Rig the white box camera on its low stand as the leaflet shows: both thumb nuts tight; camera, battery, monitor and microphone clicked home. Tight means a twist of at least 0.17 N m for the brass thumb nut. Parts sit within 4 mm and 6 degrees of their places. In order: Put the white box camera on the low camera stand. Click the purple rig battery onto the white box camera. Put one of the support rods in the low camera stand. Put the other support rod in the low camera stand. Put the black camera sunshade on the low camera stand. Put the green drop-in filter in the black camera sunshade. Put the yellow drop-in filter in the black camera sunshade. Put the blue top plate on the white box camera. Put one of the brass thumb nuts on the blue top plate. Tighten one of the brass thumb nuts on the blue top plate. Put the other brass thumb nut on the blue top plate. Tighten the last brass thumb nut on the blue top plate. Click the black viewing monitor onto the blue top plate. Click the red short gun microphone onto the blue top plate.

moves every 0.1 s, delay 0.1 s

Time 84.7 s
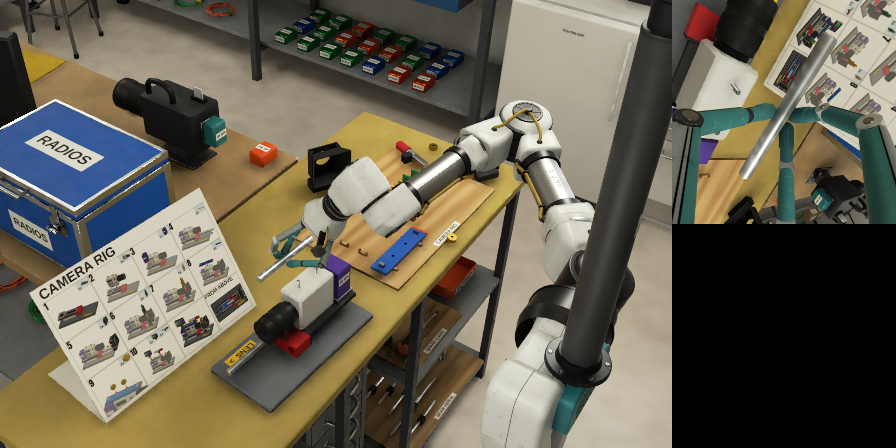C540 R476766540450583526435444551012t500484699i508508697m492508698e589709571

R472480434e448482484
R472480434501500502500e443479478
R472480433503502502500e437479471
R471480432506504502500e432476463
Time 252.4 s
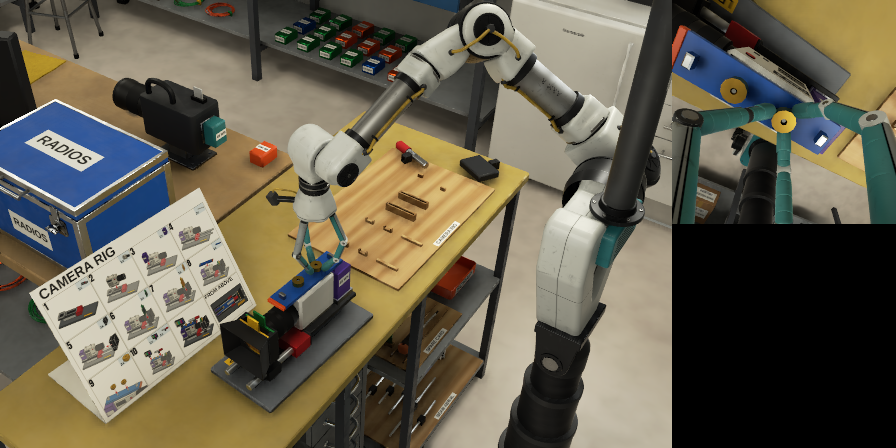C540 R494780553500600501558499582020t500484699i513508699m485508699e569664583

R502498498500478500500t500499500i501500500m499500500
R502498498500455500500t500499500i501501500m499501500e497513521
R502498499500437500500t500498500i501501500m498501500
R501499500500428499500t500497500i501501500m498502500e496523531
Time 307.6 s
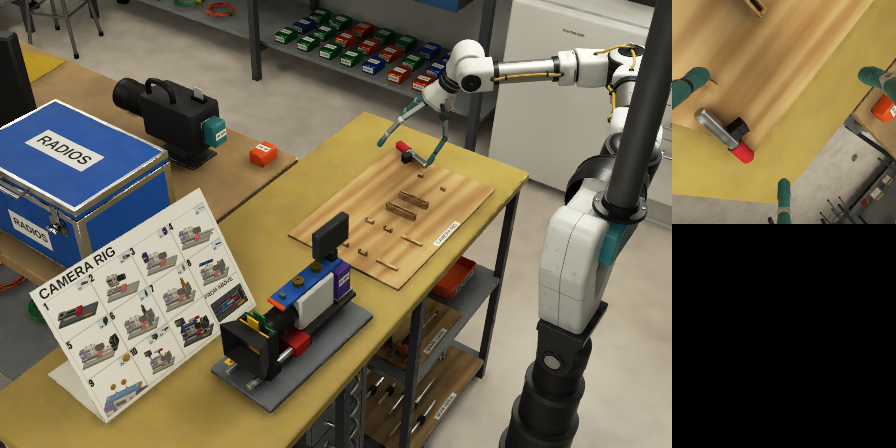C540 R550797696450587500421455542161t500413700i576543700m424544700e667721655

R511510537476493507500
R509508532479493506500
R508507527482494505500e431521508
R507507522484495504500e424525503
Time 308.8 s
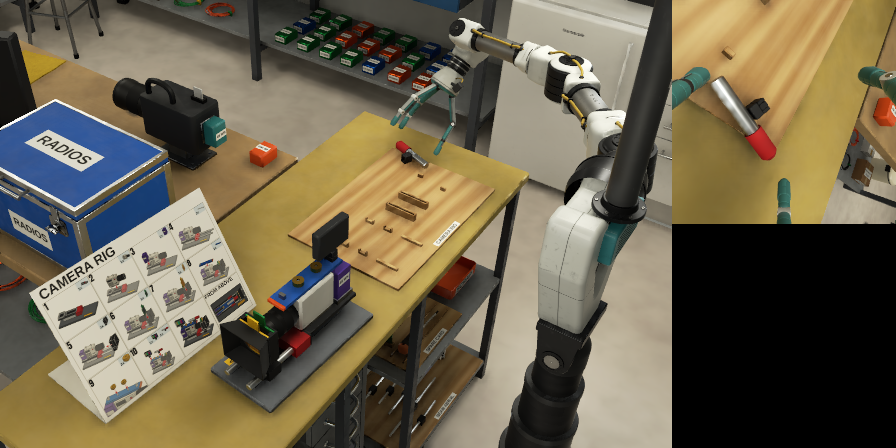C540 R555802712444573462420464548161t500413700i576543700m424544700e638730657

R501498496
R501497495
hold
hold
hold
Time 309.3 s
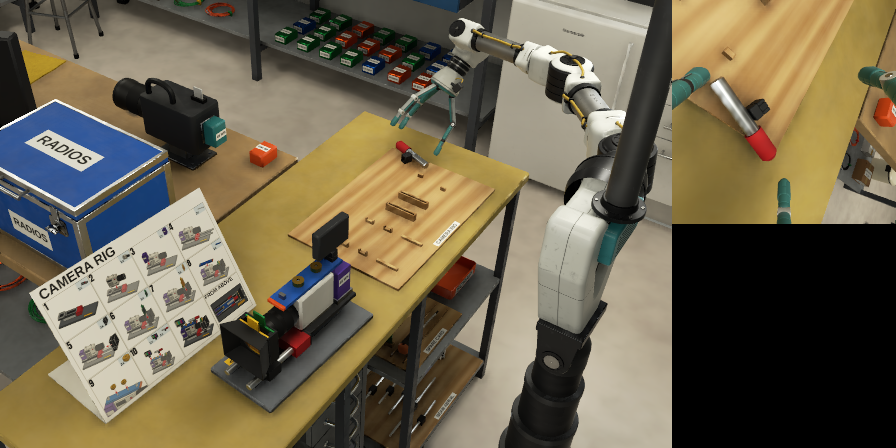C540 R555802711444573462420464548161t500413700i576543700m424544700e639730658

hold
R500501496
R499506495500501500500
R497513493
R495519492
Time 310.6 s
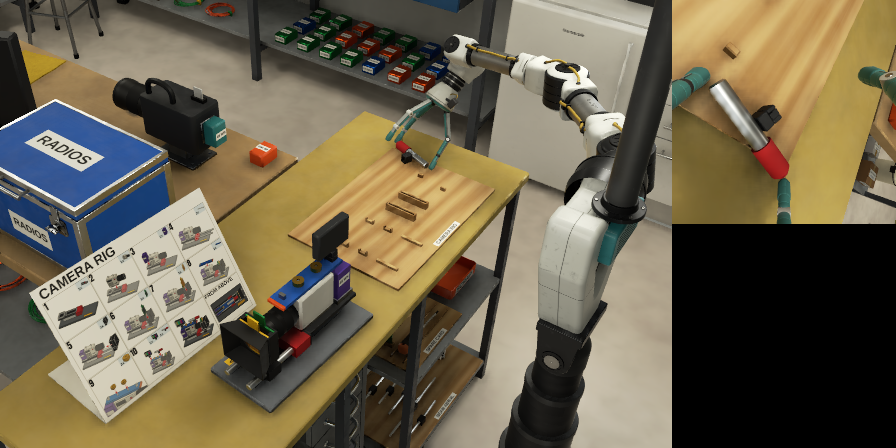C540 R552812709443573462421464549161t500413700i576543700m424544700e637735657

Rt500508500i493496500m506496500
Rt500512500i490495500m509494500
Rt500512500i491495500m509495500
Rt500501500i497498500m501500500
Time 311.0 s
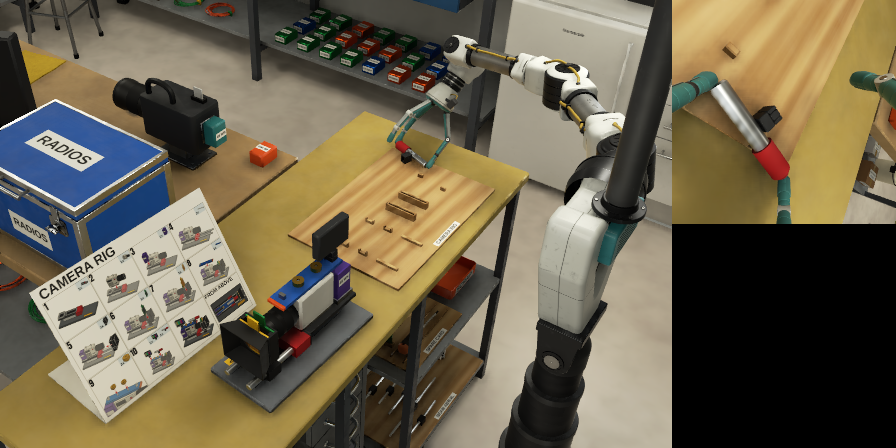C540 R552813709443573462421464549143t500423699i565538700m430542699e637735657

Rt500507502i491495502m513490503
Rt500517502i479488502m526482503
Rt500527502i471483501m534478502
Rt500527501m529476501
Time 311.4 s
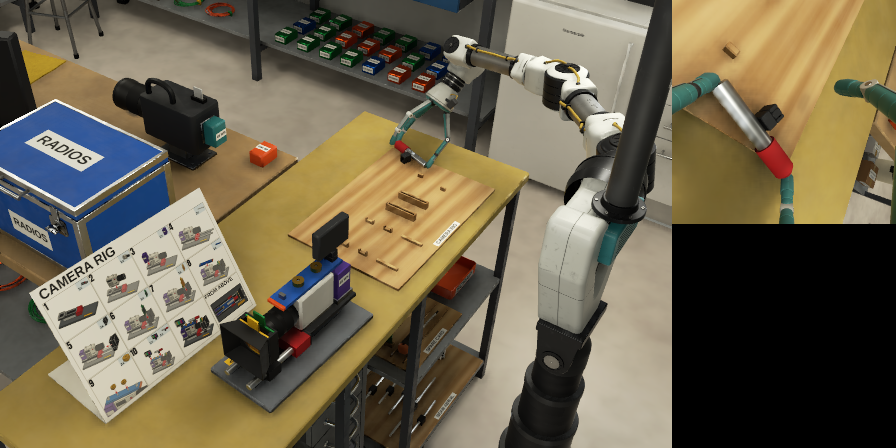C540 R552813709443573462421464549122t500425700i544525702m438545700e637735657

R501496497t500531500i485491498m529467500
R501494497i493496498m526463499
R501489497m526462499
R501484497
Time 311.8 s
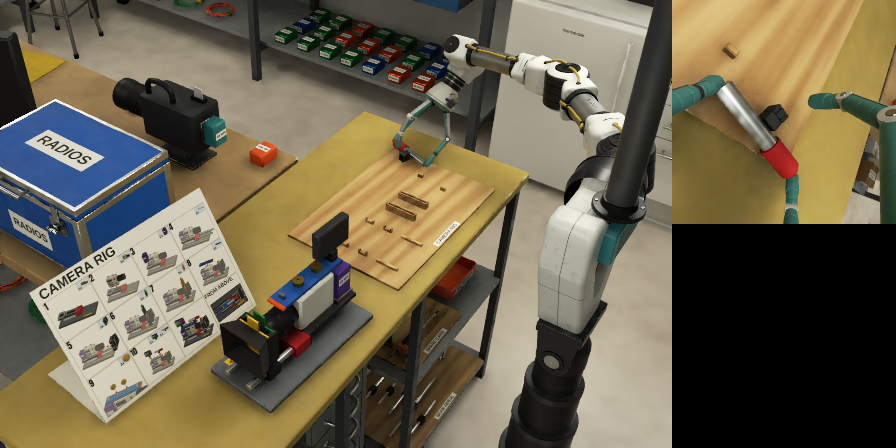C540 R552812709443573462421464549110t500428699i529517700m438547699e637734657

R501480497
R501478497m527461500
R501480497
R501483497t501528500m527460500
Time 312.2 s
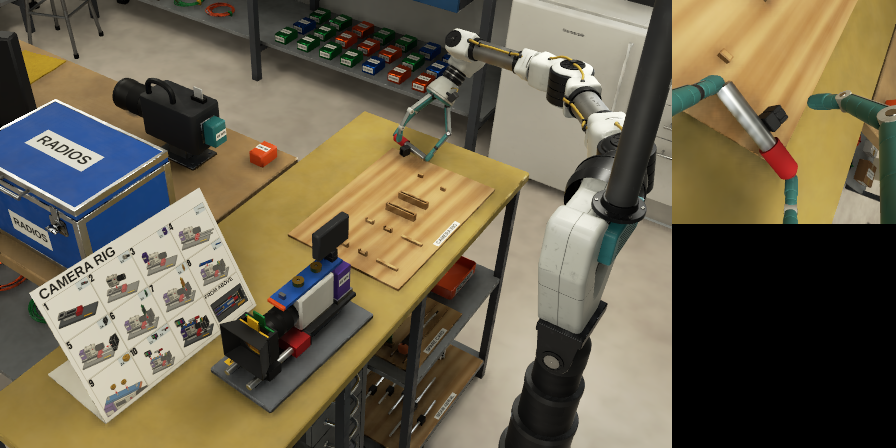C540 R552806709443573463421464549110t500428699i529517700m437546699e640732657

R500489497
R500493497
Rt501528500m527460499
hold
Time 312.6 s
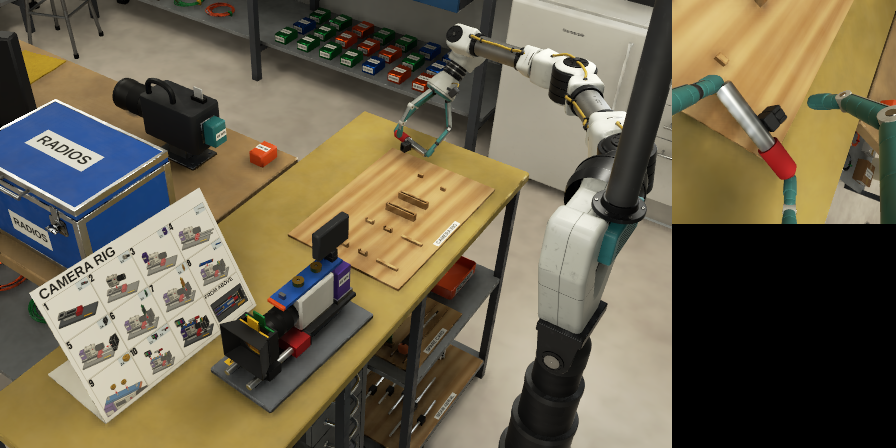C540 R552804709444573462421464549110t500427699i529517700m436545699e640731657

hold
R498495492504501499500
R496493486509501499500e527489501
R493489477515502498500e546485499
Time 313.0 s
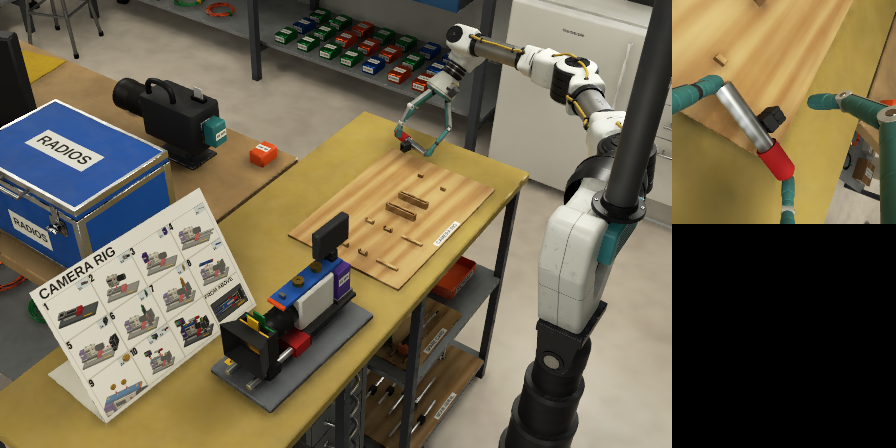C540 R551803708444575465421463548111t500427699i529517700m434544699e644730658

R491486470520502498500e553483496
R487484463524502498500
R483481455528501497500t501528501m528461500
R479479448532501497500
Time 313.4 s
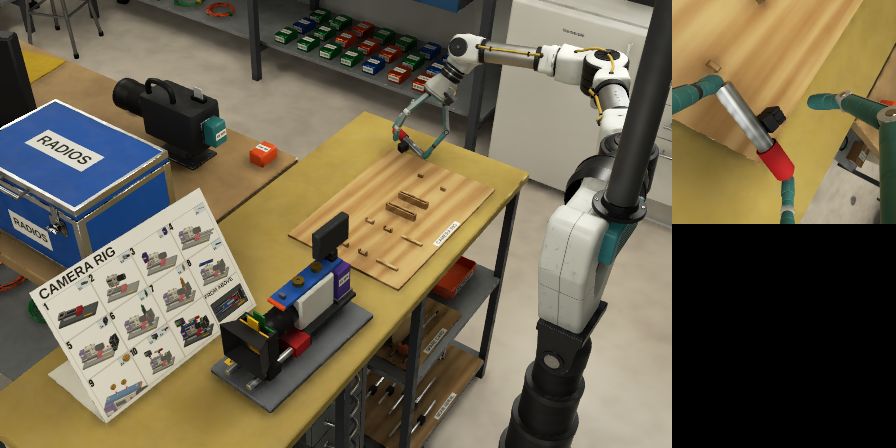C540 R548800700446583485420455540111t500427699i529517700m434544699e661724656

R475475439535499495500e524490495
R471473433537498494500
R468470430536495493500
R467470429534493492500
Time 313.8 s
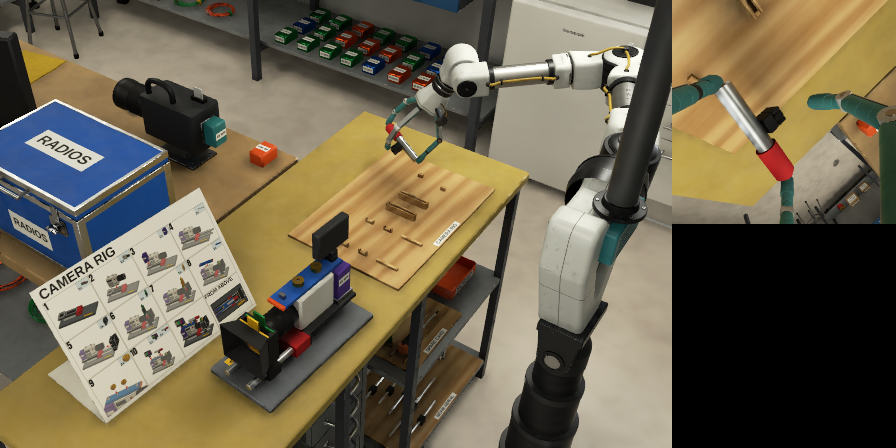C540 R541794683453586517416450520111t500427699i529517700m433543699e666722655

R467468432529490492500
R469469433524486492500
R470469435518483492500e457485505
R471471437513479493500
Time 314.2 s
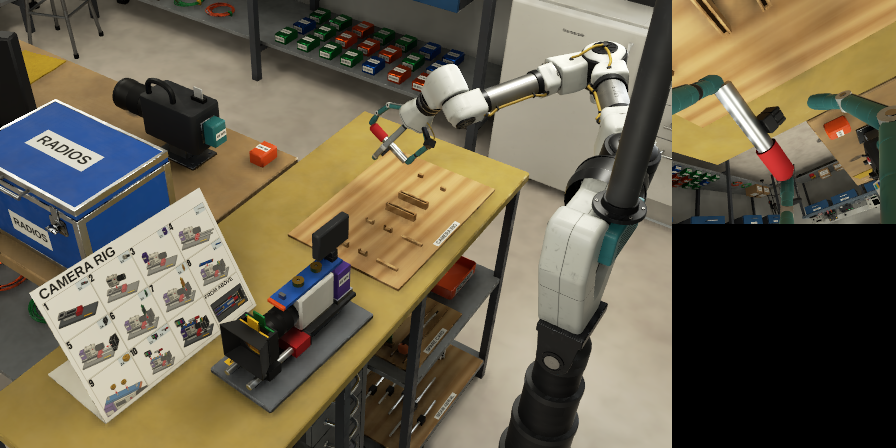C540 R531784664456583535411455495111t500427699i529517700m433543699e652720657

R472471438510477493500
R472471438508475493500
R472471437507474494500
R472471436506473494500e465477496
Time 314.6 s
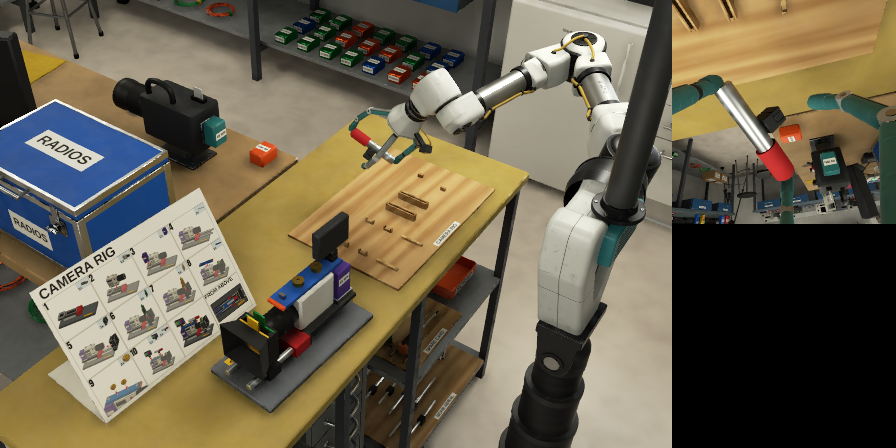C540 R522776645454582532413464468111t500427699i529517700m433543699e639714657

R472471436507473495500
R472471436507473495500
R472471436508473496500
R472471437508474496500
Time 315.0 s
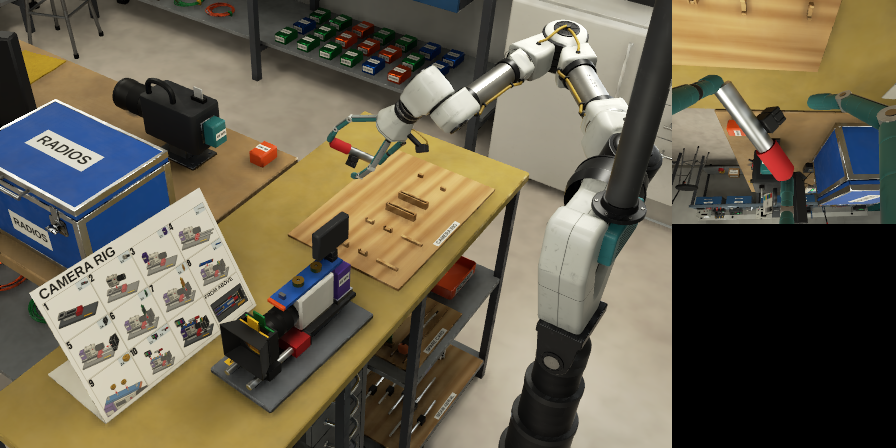C540 R513767624450583525424472441111t500427699i529517700m433543699e626706655

R472471438508474497500e461477486
R472472437509474498500e460475483
R472471437511475499500e458473479
R472472436514477499500
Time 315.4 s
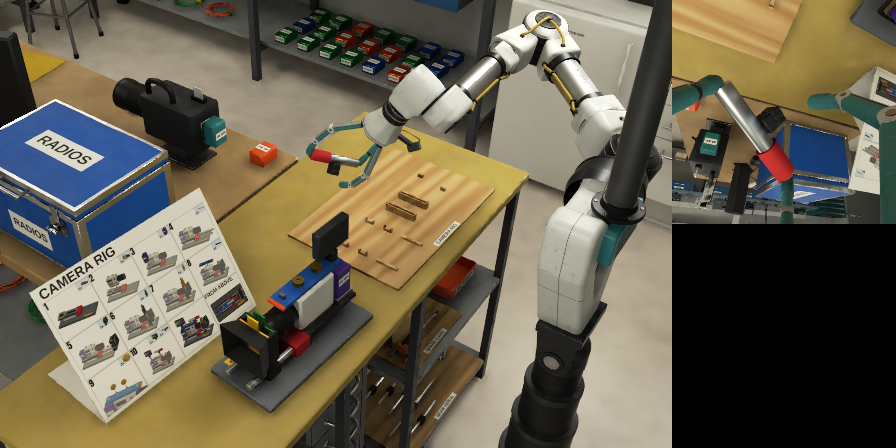C540 R504758605446582518443481420111t500427699i529517700m433543699e613698650

R472472436516479500500
R472473435519481500500
R473473435522484499500e443464451
R473473435524488498500
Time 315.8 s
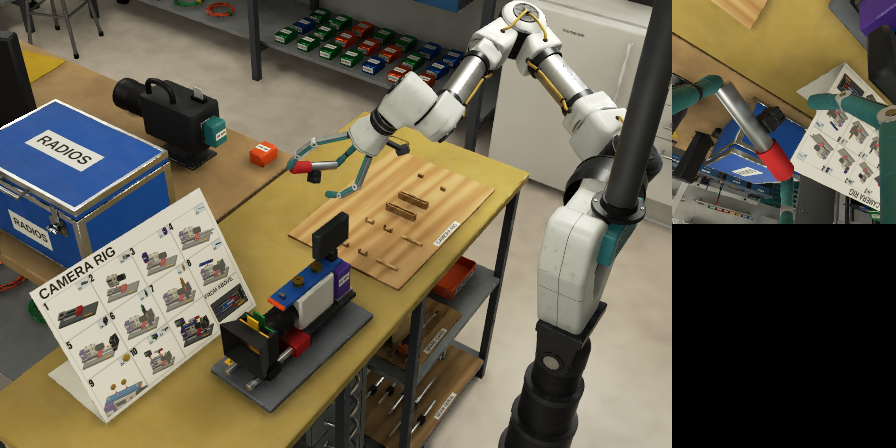C540 R495750586443579522462498408111t500427699i529517700m433543699e596689638

R474474436526491497500
R476476440526493497500
R480481451523495497500
R486486464517497498500
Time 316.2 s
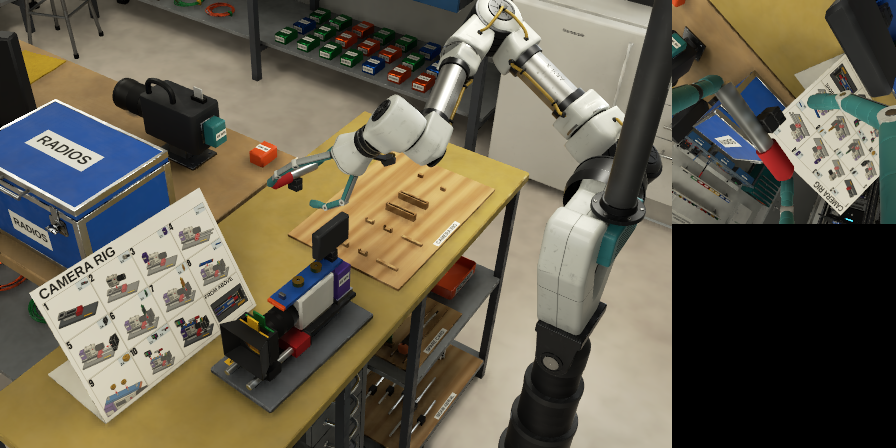C540 R487742568443573538470525408111t500427699i529517700m433543699e578677616

R492491478511499499500
hold
hold
hold
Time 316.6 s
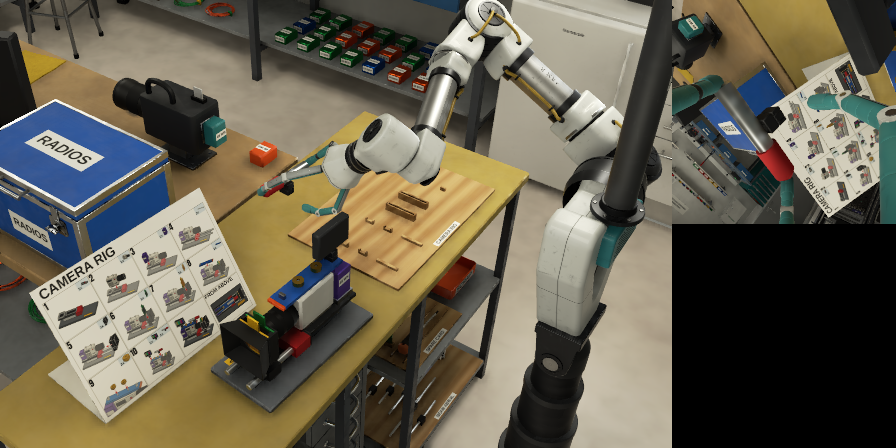C540 R485740563444570544472533410111t500427699i529517700m433543699e574674609

hold
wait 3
R500500498
hold
R499500499
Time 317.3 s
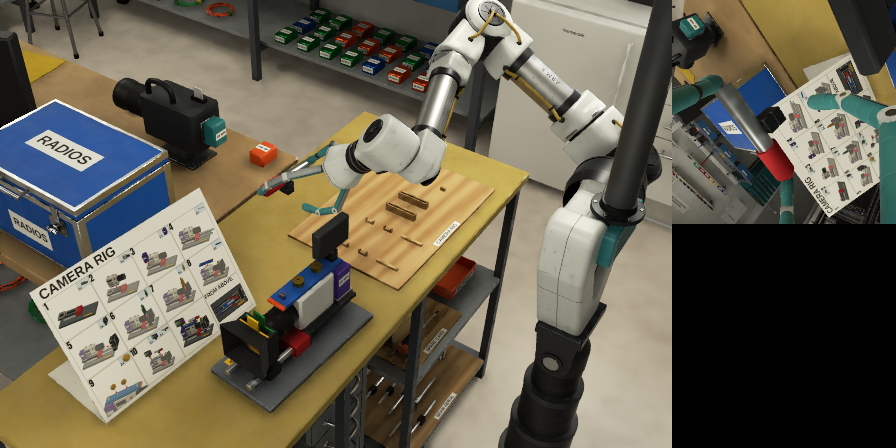C540 R485740564443570544472533410111t500427699i529517700m433543699e574674608

hold
hold
hold
hold
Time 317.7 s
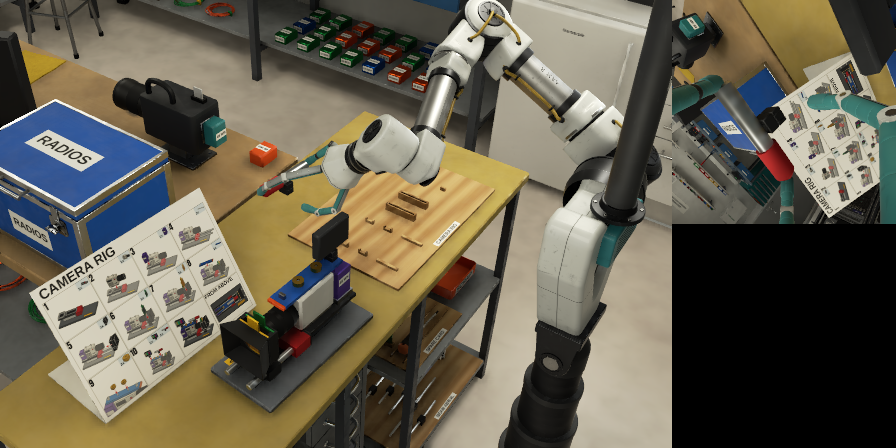C540 R484740564443570544472533410111t500427699i529517700m433543699e573675608

R501499498 B496506500
B489517500
B481530500
B474541500
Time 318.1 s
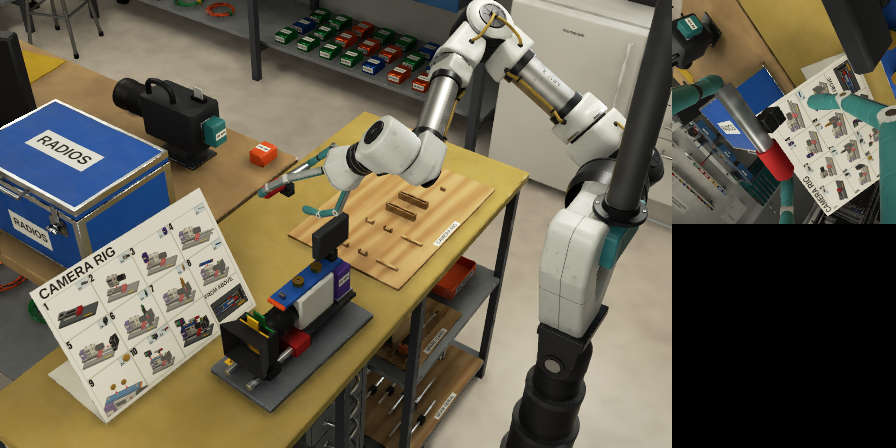C540 R485740558443570543472533410111t500427699i529517700m433543699e573675600

R496499490501500499500 B470547500
B470547500
B474541500
B480530499
